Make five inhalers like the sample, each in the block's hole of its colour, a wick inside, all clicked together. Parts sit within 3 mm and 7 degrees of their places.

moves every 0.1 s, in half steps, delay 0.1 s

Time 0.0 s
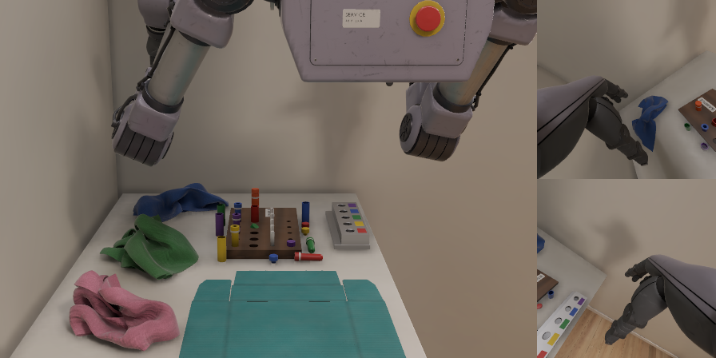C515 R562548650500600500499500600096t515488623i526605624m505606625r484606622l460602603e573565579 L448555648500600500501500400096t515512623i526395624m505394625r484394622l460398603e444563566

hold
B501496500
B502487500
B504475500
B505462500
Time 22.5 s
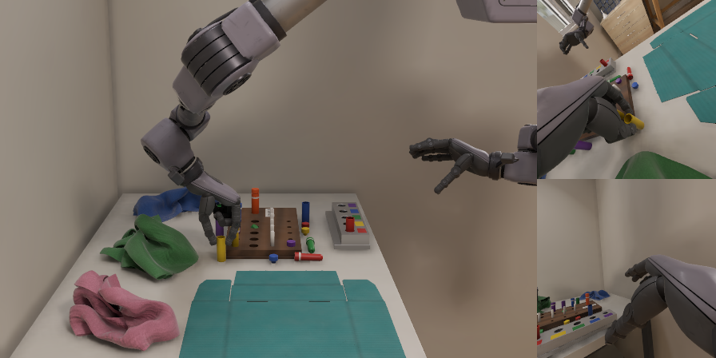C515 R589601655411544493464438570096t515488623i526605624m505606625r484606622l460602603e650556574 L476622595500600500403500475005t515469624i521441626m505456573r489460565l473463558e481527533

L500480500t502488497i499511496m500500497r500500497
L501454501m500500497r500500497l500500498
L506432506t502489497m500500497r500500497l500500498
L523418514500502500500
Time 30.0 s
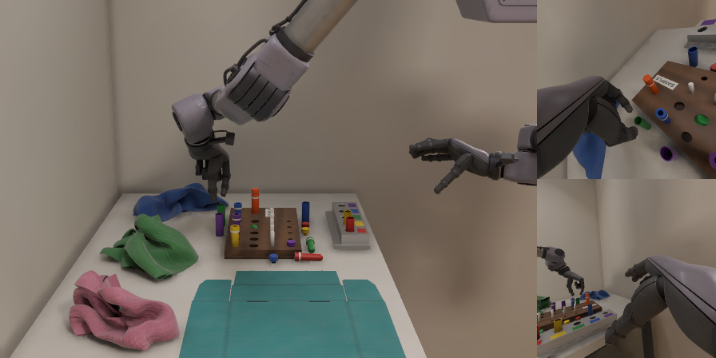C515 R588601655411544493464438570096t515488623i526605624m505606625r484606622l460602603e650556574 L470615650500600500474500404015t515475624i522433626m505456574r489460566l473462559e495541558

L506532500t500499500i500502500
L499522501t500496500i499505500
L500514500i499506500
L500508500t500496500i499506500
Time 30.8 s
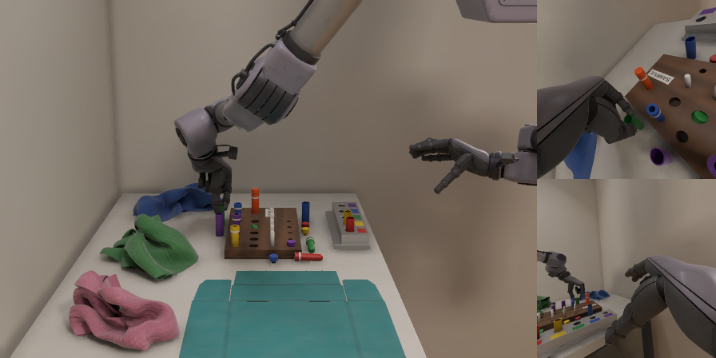C515 R588601655411544493464438570096t515488623i526605624m505606625r484606622l460602603e650556574 L471621650500600500474500404006t515470624i521441627m505456574r489460566l473462559e499543562

Lt501490497i499509496m500500497r500500497l500500497
Lt501488497i499510496
L500494500i499510496m500500497r500500497l500500498
L500480500t502488497i499511496m500500497r500500497l500500498
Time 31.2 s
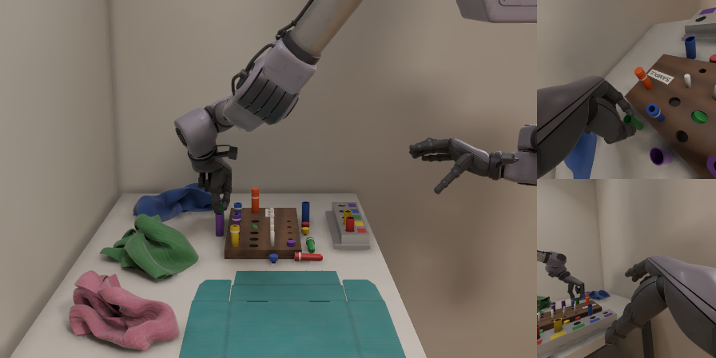C515 R589601655411544493464438570096t515488623i526605624m505606625r484606622l460602603e650556574 L471621650500600500474500404005t514469624i521443625m505456571r489460563l473462557e499543562

L504454499m500500497l500500498
L514430497500502500500t502492498i499508497m500500497r500500497l500500498
L542426494500504500500t502495499i499505499m500500497l500499498
L571434491500506500500t502494499i499506498m500500497r500499498
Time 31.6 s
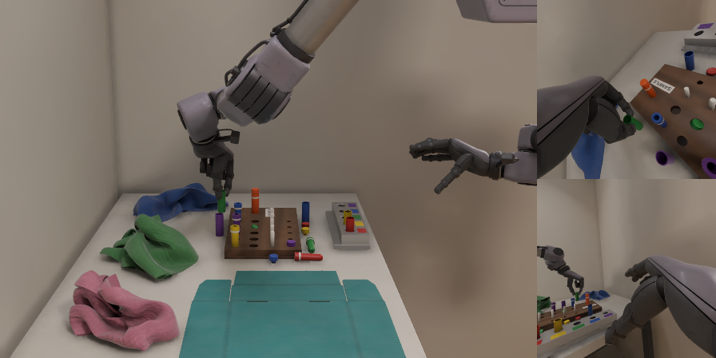C515 R589601655411544493464438570096t515488623i526605624m505606625r484606622l460602603e650556574 L473611650500600500473500404005t514469624i521442626m505456567r489460560l473462554e496542556

L595458486500506500500t502493498i499508497l500499499
L606474486500508497500t502491498i499510497m500499498r500499499l500499499
L612488486500508497500t502490497i499510496r500499498l500499498
L610496487500508500500t502489497i499511496
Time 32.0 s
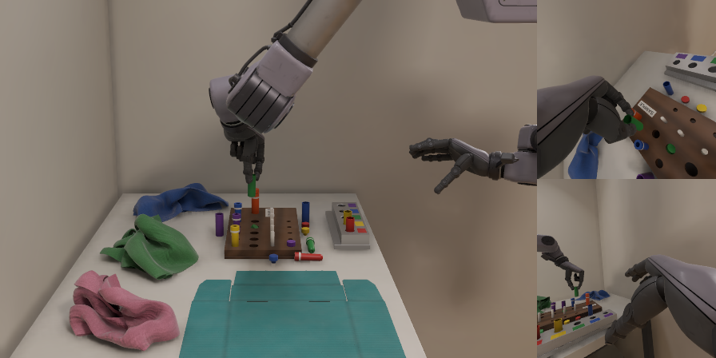C515 R589601655411544493464438570096t515488623i526605624m505606625r484606622l460602603e650556574 L493602647500600500468500405005t514469624i521442626m505455564r488459558l472461553e497544546

L607506484500508500500t502488497i499511496m500500499r500499499l500499499
L607510484499508499500t502490497i499509496r500499499
L607514484499508499500t502492498i499508497
L609518486500508500500t502495499i499505498r500500501
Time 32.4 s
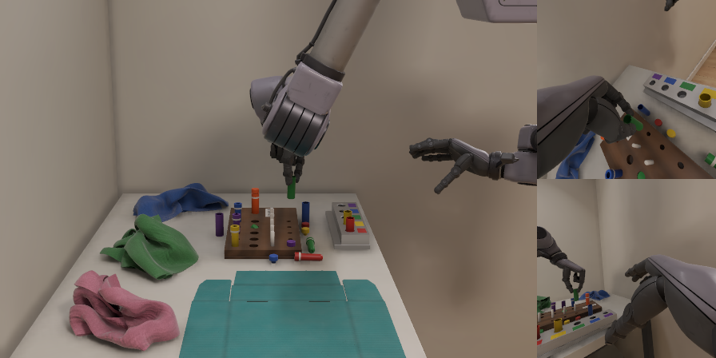C515 R588601655411544493464438570096t515488623i526605624m505606625r484606622l460602603e650556574 L515603644500600500463500407005t514469624i521443625m505455563r488457556l472460551e511553542

L604522487500508500500m500500502l500501501
L597522489499508499500t502495499m500501503r500501502l500501502
L578520492r500501502
L556518494500504500500
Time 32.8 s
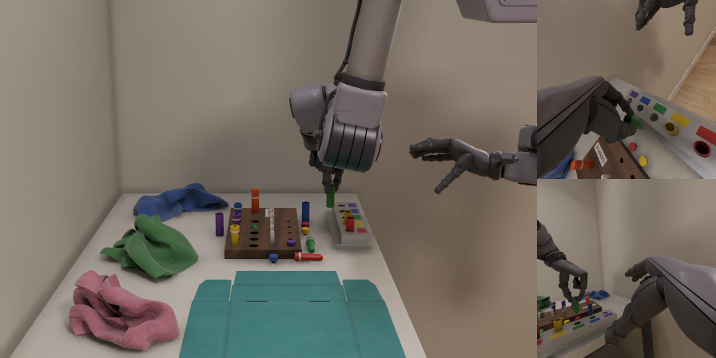C515 R589601655411544493464438570096t515488623i526605624m505606625r484606622l460602603e650556574 L535608641500600500458500409005t515469624i521442626m505456565r488458558l472461553e532560541

L530518495
L511516497
L499510499
hold
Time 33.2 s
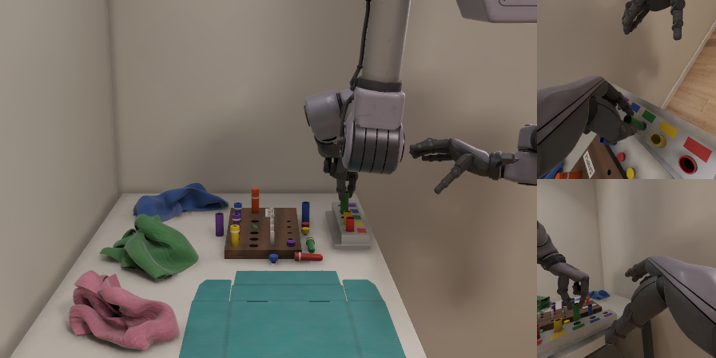C515 R588601655411544493464438570096t515488623i526605624m505606625r484606622l460602603e650556574 L541611640500600500457500410005t515469624i521442626m505456566r488458559l472461553e541562540

hold
hold
L503500500
L506502500
L506504500
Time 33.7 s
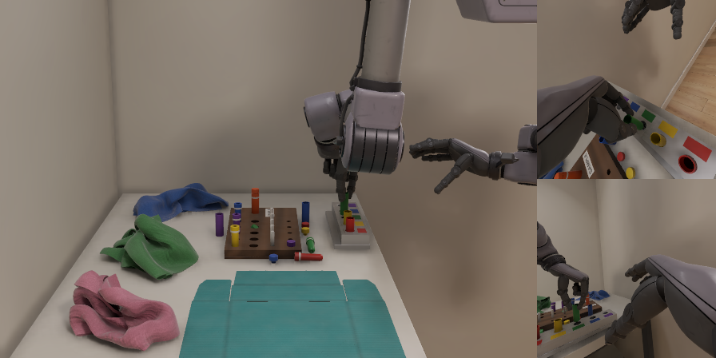C515 R588601655411544493464438570096t515488623i526605624m505606625r484606622l460602603e650556574 L541611640500600500457500410005t515469624i521442626m505456566r488458559l472461553e541562540

L503506500
L500506500
L500510500
L500512500
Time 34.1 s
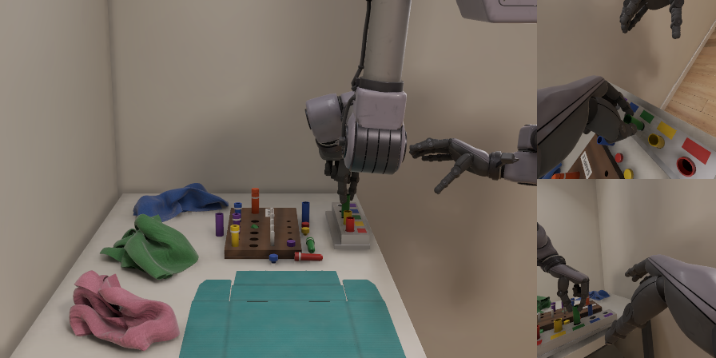C515 R589601655411544493464438570096t515488623i526605624m505606625r484606622l460602603e650556574 L542612640500600500457500410005t515469624i521442626m505456566r488458559l472461553e542562540

L500512500
L500510500
L499512501
L499512501
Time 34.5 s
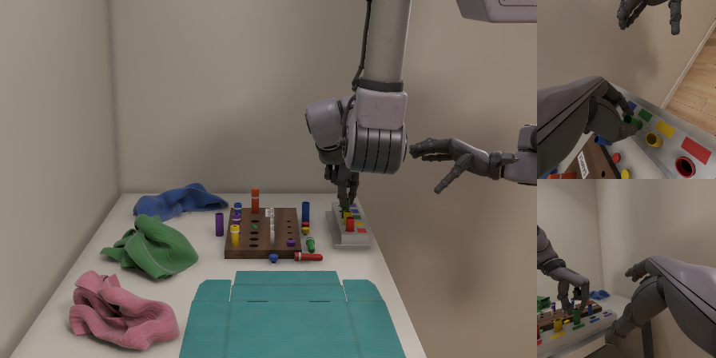C515 R589601655411544493464438570096t515488623i526605624m505606625r484606622l460602603e650556574 L542615640500600500457500410005t515469624i521442626m505456566r488458559l472461553e542562540

L500512500t501497499i500503499
L500508500t500499500i500501500
L500508500t500501500i500499500
L500506500
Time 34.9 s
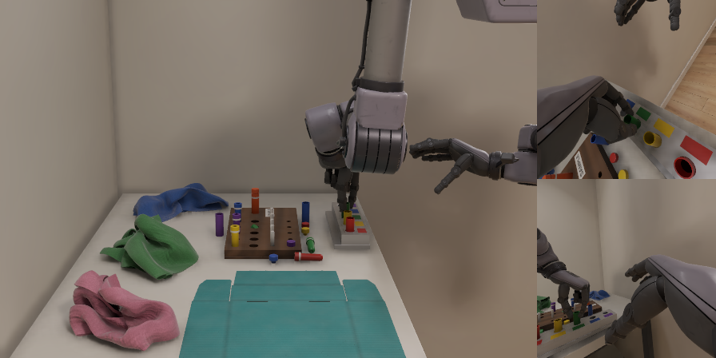C515 R589601655411544493464438570096t515488623i526605624m505606625r484606622l460602603e650556574 L542617640500600500457500410006t515470625i521441626m505456566r488458559l472461553e542562541

L500506500t500501500i500499500
Lt500501500i500499500
Lt500504500i500496500
Lt500505500i501492500m500500504r500501503l500501503
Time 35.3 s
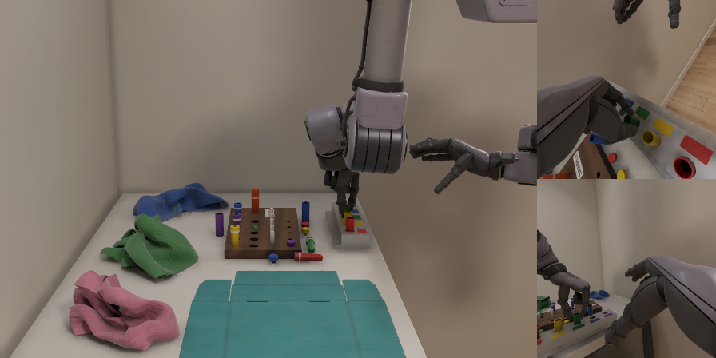C515 R589601655411544493464438570096t515488623i526605624m505606625r484606622l460602603e650556574 L542618640500600500457500410009t515472625i522440626m505456566r488458559l472461553e542562541

Lt500503500m500500506r500501505l500501504
Lm500500506r500501505l500501504
Li500499500m500500504r500500504l500501503
L500492500t500499500l500501502
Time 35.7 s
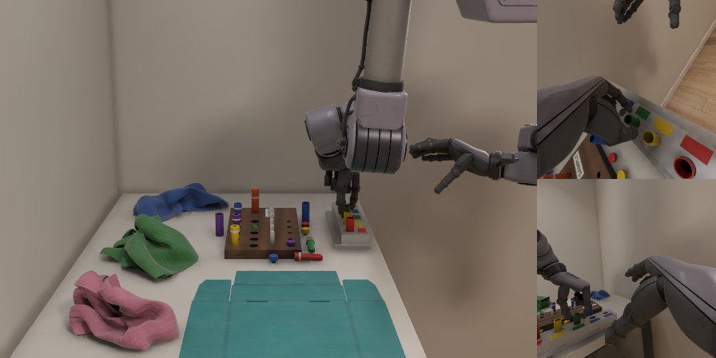C515 R589601655411544493464438570096t515488623i526605624m505606625r484606622l460602603e650556574 L542618640500600500457500410016t515475625i522432626m505456572r489460564l473462557e542562541

L500472500m500500501
L490462507m500500501l500500501
L469470520
L450482532
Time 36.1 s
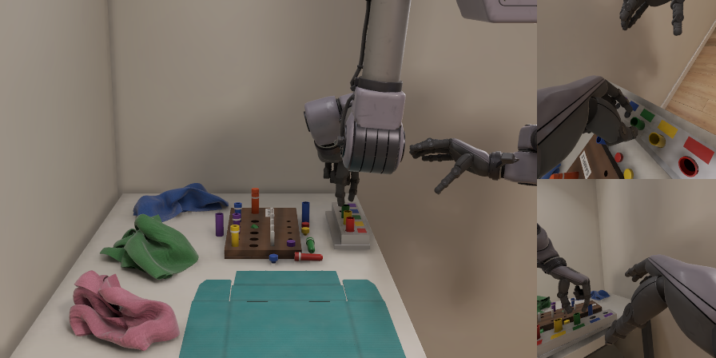C515 R589601655411544493464438570096t515488623i526605624m505606625r484606622l460602603e650556574 L540613641500600500457500410015t515475625i522432626m505456574r489459565l473462559e541562541

L435490540
L430494543
L428496545
L434496542
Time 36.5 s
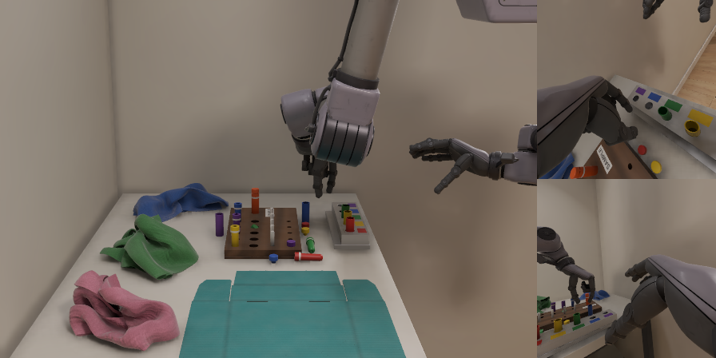C515 R589601655411544493464438570096t515488623i526605624m505606625r484606622l460602603e650556574 L527611649500600500457500410015t515474625i522432626m505456574r489459565l473462559e530560548

L448500533501500499500
L469506520
L487512507
L499512501
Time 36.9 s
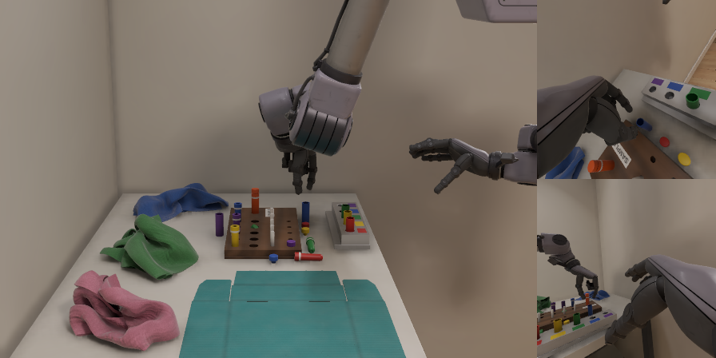C515 R588601655411544493464438570096t515488623i526605624m505606625r484606622l460602603e650556574 L518611656501600500457500410015t515474625i522432626m505456574r489459565l473462559e521556556

hold
hold
hold
L506516500
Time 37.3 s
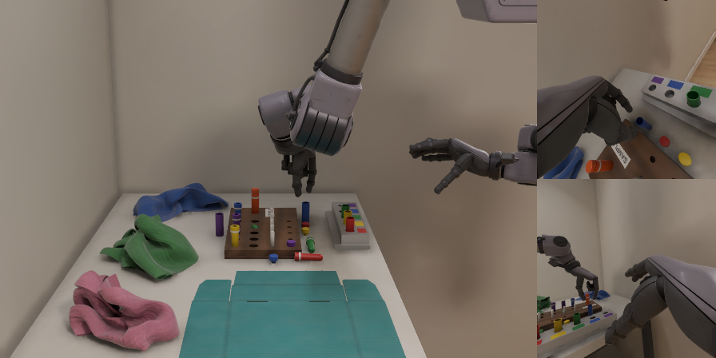C515 R589601655411544493464438570096t515488623i526605624m505606625r484606622l460602603e650556574 L518612656501600500457500410015t515474625i522432626m505456574r489459565l473462559e522556556

L510532498
L510538498
L504532499t500498500i500503500
L500522500t500495500i499506500
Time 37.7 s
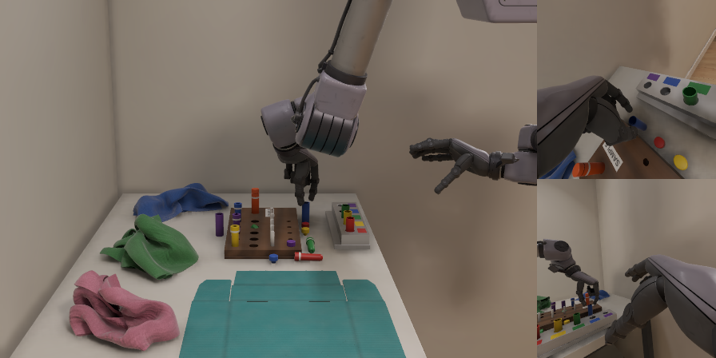C515 R589601655411544493464438570096t515488623i526605624m505606625r484606622l460602603e650556574 L520618655501600500457500410015t515474625i522432626m505456574r489459566l473462559e524557557

L500516500t500495500i499506500
L500510500t500495500i499506500
Lt500495500i499506500
Lt500495500
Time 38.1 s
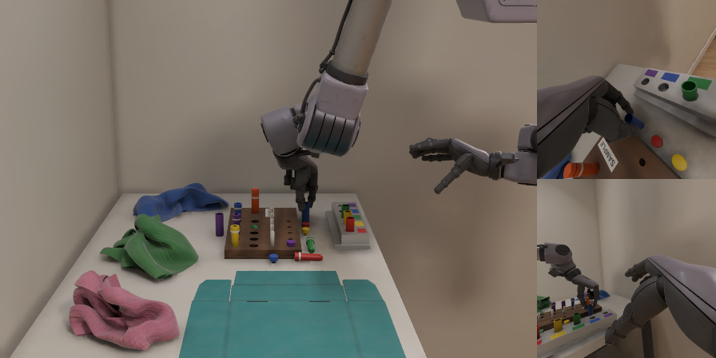C515 R589601655411544493464438570096t515488623i526605624m505606625r484606622l460602603e650556574 L519621655501600500457500410007t515469625i522439626m505456574r489459565l473462559e525557558

Lt501496499i500505498
Lt501492497i499509496m500500497r500500498l500500498
Lt502488496i499512495r500500497
Lm500500497l500500497
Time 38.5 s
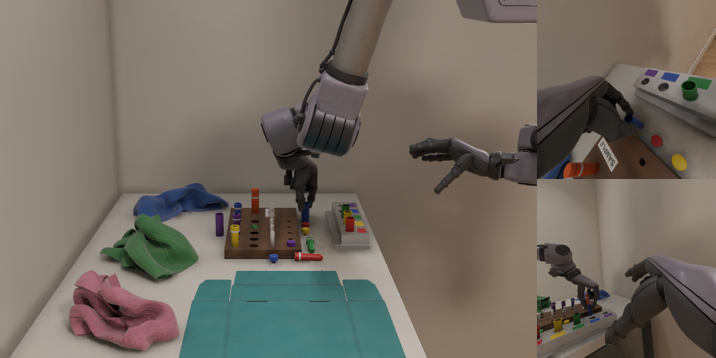C515 R589601655411544493464438570096t515488623i526605624m505606625r484606622l460602603e650556574 L519621655500600500457500410005t515468625i521441626m505456573r489459565l473462559e525557558

Li499512496m500500497r500500497
L500496500m500500497r500500497l500500498
L500488500m500500497l500500498
L514476497m500500497r500499497l500500498
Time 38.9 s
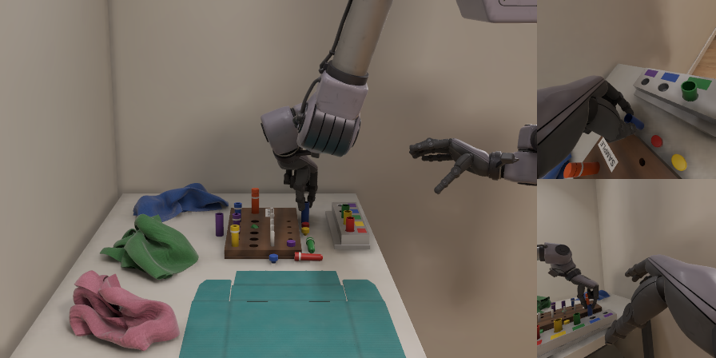C515 R589601655411544493464438570096t515488623i526605624m505606625r484606622l460602603e650556574 L519621655500600500457500410004t514468624i521442626m505456569r489459560l473462555e525557558

L540462494
L568454491m500500497r500499497l500499498
L585452488
L582462488
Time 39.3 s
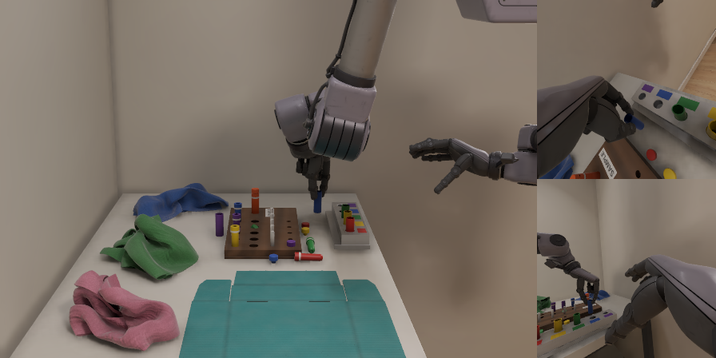C515 R588601655411544493464438570096t515488623i526605624m505606625r484606622l460602603e650556574 L529613654500600500457501410004t514468624i521442626m505456565r488458557l473462553e529559554

L565482491t503488497m500499498r500499499l500499498
L542500494
L520510497
L504512499
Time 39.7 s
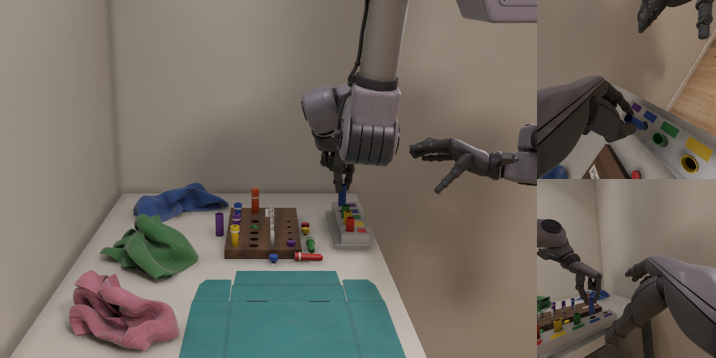C515 R589601655411544493464438570096t515488623i526605624m505606625r484606622l460602603e650556574 L541610652500600500457500410004t514468624i521441626m505455563r488457556l472461551e541561552

hold
hold
hold
L499502501
L499504501
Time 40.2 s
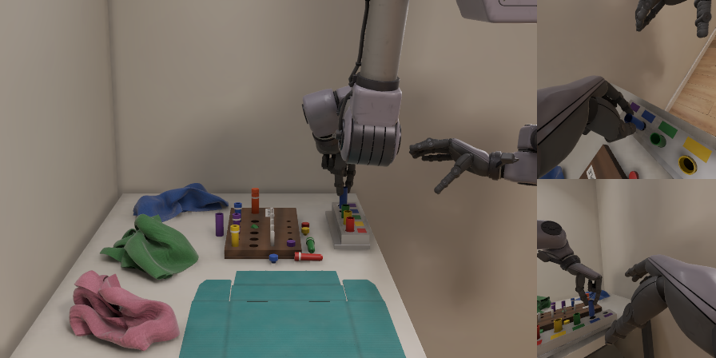C515 R589601655411544493464438570096t515488623i526605624m505606625r484606622l460602603e650556574 L541611652500600500457500410004t514468624i521441626m505455563r488457556l472461551e542561552

L501506501
L501508501
L500510500
L500512500
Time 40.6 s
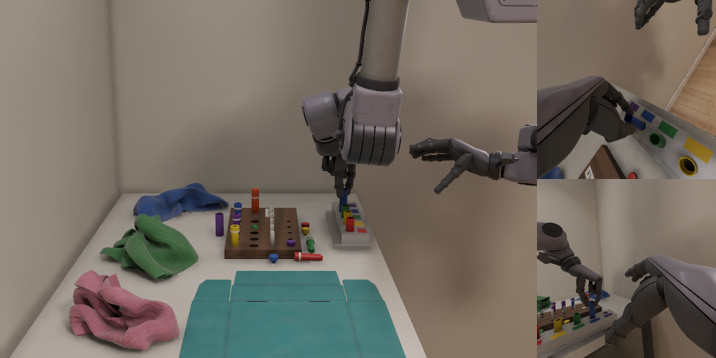C515 R589601655411544493464438570096t515488623i526605624m505606625r484606622l460602603e650556574 L541613652501600500457500410004t514468624i521441626m505455563r488457556l472461551e542561552

L500514500
L500512500
L500510500
L499512499i499511496l500499500
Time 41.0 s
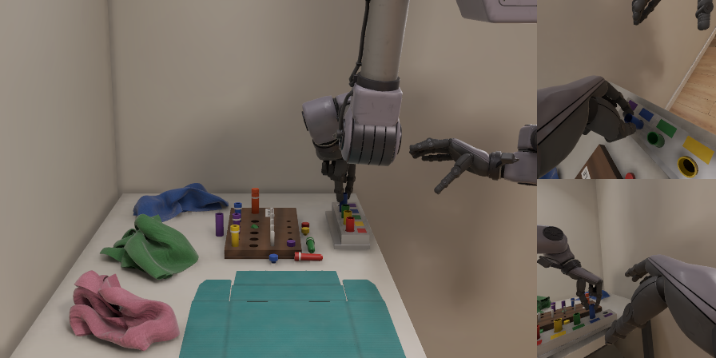C515 R589601655411544493464438570096t515488623i526605624m505606625r484606622l460602603e650556574 L541615652501600500457501410004t514468624i521441626m505455563r488457556l472461551e542561552

L500512500t502494498i500505498
L500510500t500501500i500500501l500501500
L500506500i500499500l500501500
L500506500t500501500
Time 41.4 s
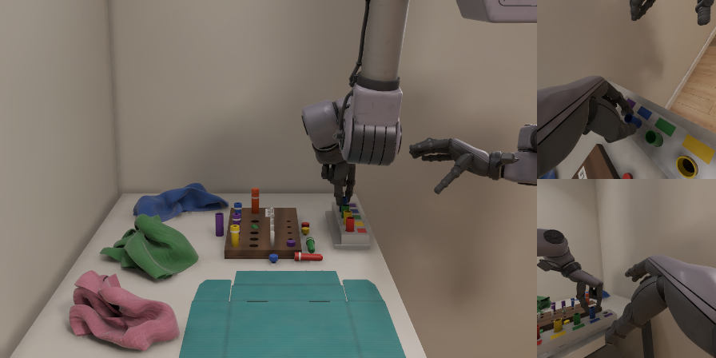C515 R589601655411544493464438570096t515488623i526605624m505606625r484606622l460602603e650556574 L541617652501600500457500410006t514468624i522440626m505455563r488457556l472460551e542561553

L500506500t500501500i500500499
Lt500501500i500499500
Lt500505500i500494500m500500501r500500501l500500501
Lt501506500i501493500m500501505r500502505l500501504
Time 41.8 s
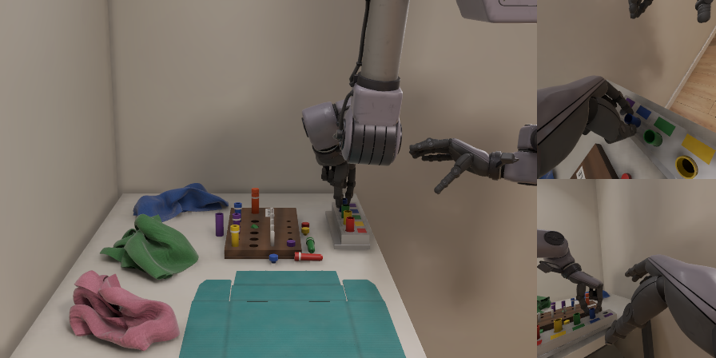C515 R589601655411544493464438570096t515488623i526605624m505606625r484606622l460602603e650556574 L541618652501600500457500410008t514470625i522439626m505455563r488457556l472461551e542561553

Lt501504500m500502507r500501505l500501505
Lm500501507r500501505l500501505
Lm500500506r500501505l500501504
L500488500r500501504l500500503
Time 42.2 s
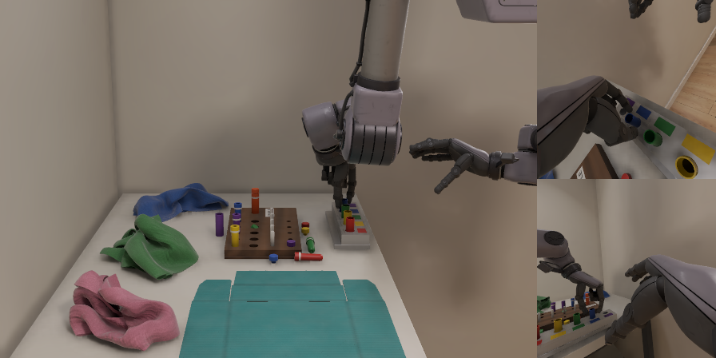C515 R589601655411544493464438570096t515488623i526605624m505606625r484606622l460602603e650556574 L541618652500600500457500410016t515475625i522432626m505457571r489459562l473462557e542561553

L499468499t500499500r500501503l500500502
L476462493500498500500m500500501
L445474485500496500500
L412488476499494501500
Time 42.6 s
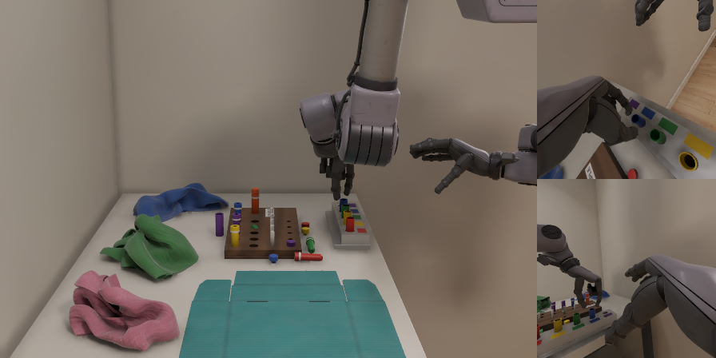C515 R589601655411544493464438570096t515488623i526605624m505606625r484606622l460602603e650556574 L538613651500600500458501409015t515475625i522432626m505457574r489460566l473462559e540561552

L394494472500492500500
L388496472500492500500
L386496470500492500500
L391496472500492500500
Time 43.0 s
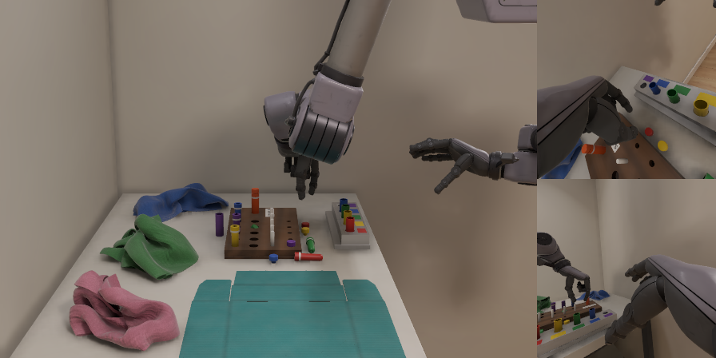C515 R588601655411544493464438570096t515488623i526605624m505606625r484606622l460602603e650556574 L517611646500600500462500407015t515474625i522432626m505457574r489460566l473462559e521557545

L388498469500492500500
L389498470500492500500
L386498470500492500500
L392498470500492500500
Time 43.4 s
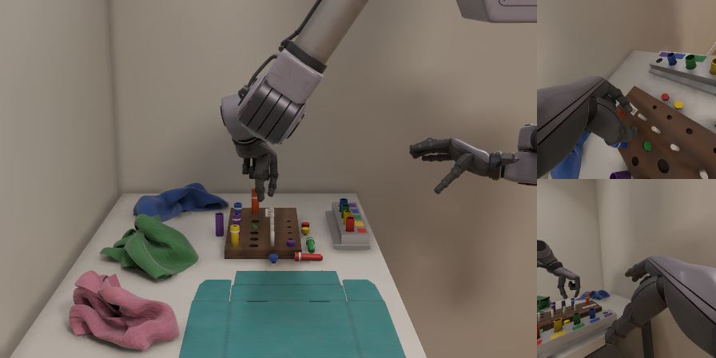C515 R589601655411544493464438570096t515488623i526605624m505606625r484606622l460602603e651556574 L493611640500600500468500405015t515474625i522432626m505457574r489460566l473462559e501547540

L398500473500492500500
L409502476
L426504481500496503500
L455508486499496501500
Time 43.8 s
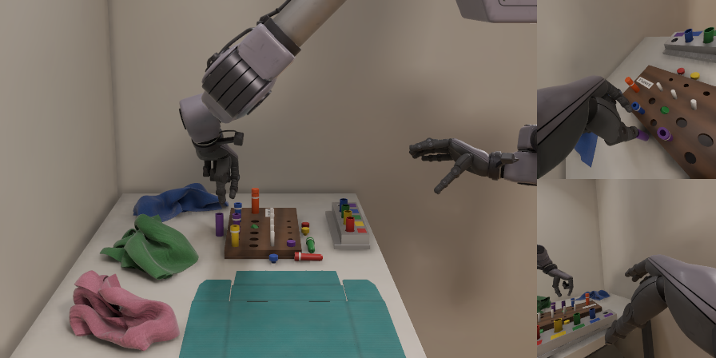C515 R588601655411544493464438570096t515488623i526605624m505606625r484606622l460602603e650556574 L473611634500600500472500404015t515474625i522432626m505457574r489460566l473462559e488536538

L483512495500498500500
L499510499
hold
hold
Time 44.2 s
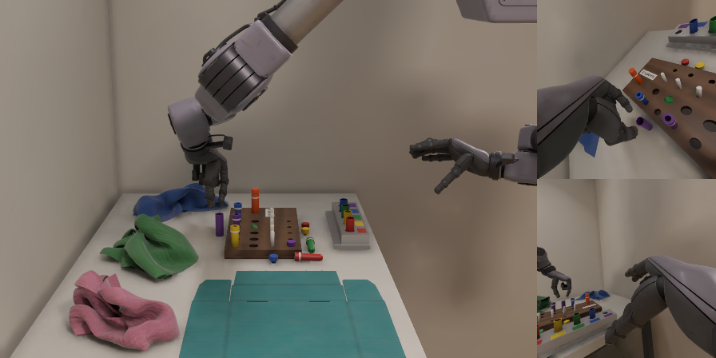C515 R589601655411544493464438570096t515488623i526605624m505606625r484606622l460602603e650556574 L469612633500600500473500404015t515474625i522432626m505457574r489460566l473462559e486535539

L501500501
hold
L504510501
L510526498
L511536500
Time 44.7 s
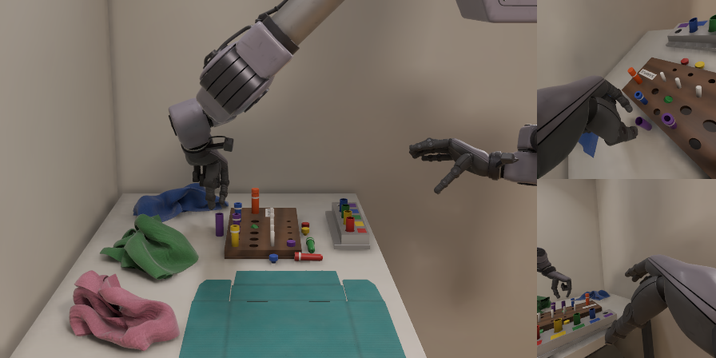C515 R588601655411544493464438570096t515488623i526605624m505606625r484606622l460602603e650556574 L470614633500600500473500404015t515474625i522432626m505457574r489460566l473462559e487536539

L506534500t500499500i500502500
L501526501t500496500i500505500
L500518500t500495500i499506500
L500512500t500495500i499506500
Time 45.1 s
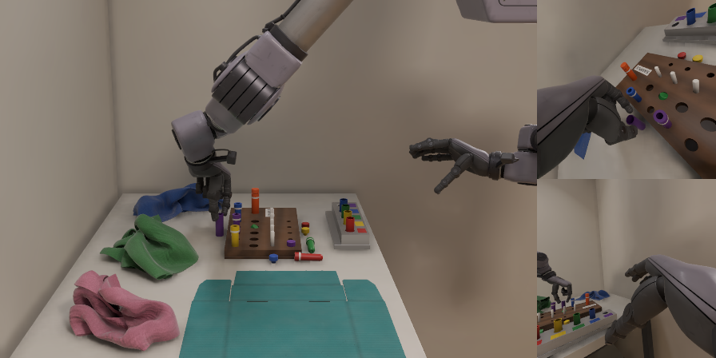C515 R588601655411544493464438570096t515488623i526605624m505606625r484606622l460602603e650556574 L471620633500600500473500404011t515472625i522436626m505457574r489460566l473462559e491540541

L500506500t500495500i499507500
Lt500495500i499507500
Lt500497499i499504498
Lt501493498i499507497m500500499r500500499l500500499
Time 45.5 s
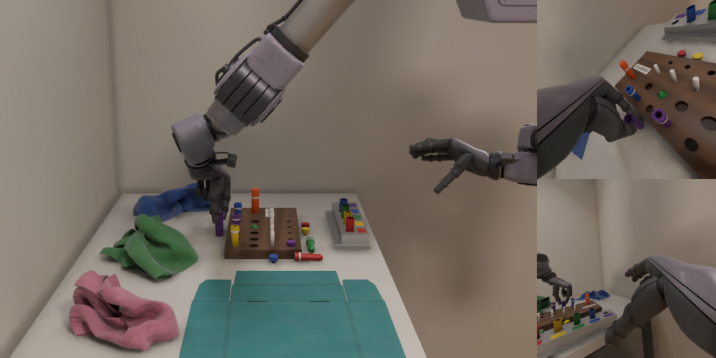C515 R588601655411544493464438570096t515488623i526605624m505606625r484606622l460602603e650556574 L471621633500600500473500404005t514469625i521441627m505457574r489460566l473462559e492541542

Lt502488496i499511495m500500497r500500497l500500497
Lt502488496
L500496500t502487496i499512495m500500497r500500497l500500498
L500488500t502490497i499510496m500500497r500500497l500500498
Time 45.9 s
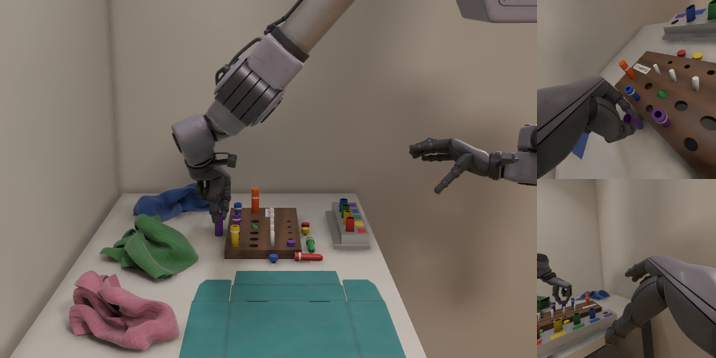C515 R589601655411544493464438570096t515488623i526605624m505606625r484606622l460602603e650556574 L471621633500600500473500404003t514468624i521441626m505457571r489460563l473462556e492541542

L501466501t503494499i500507498m500500497l500500498
L506442503t503495499i499506499m500500497r500499497l500500498
L524428510500502500500l500499499
L550432521500504500500m500499499r500499499
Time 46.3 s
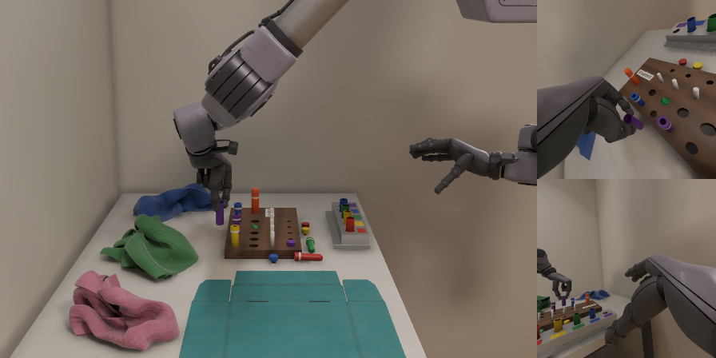C515 R589601655411544493464438570096t515488623i526605624m505606625r484606622l460602603e650556574 L472613634499600500473500404004t515468624i521441626m505457567r489459559l473462554e489537539

L575446532499506499500t501493498i499508497m500499499l500499499
L587462540499506499500t501491498i499509497m500499499r500499499l500499499
L591478541500506500500t502494499i500506498r500499500
L594490541500506500500
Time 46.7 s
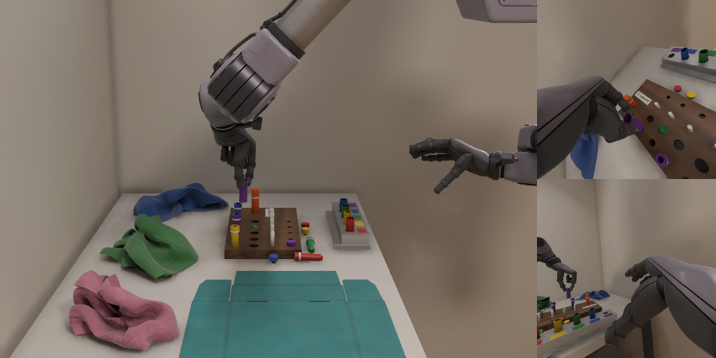C515 R588601655411544493464438570096t515488623i526605624m505606625r484606622l460602603e650556574 L487603640500600500470499405005t514468624i521442626m505455566r488458558l473461553e490538539

L592498540500506500500m500501501r500500501l500500501
L593502543501508499500t502493498
L595506543500508500500
L594510541500508500500
